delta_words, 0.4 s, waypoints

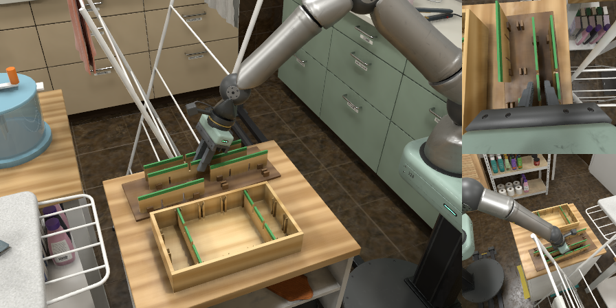R -79 739 909, -41 89 -19, -42 0 91, 22. Camera 787, 0 61 79, 100 0 0

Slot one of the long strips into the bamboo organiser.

R up 1 tipaway 0 close 22
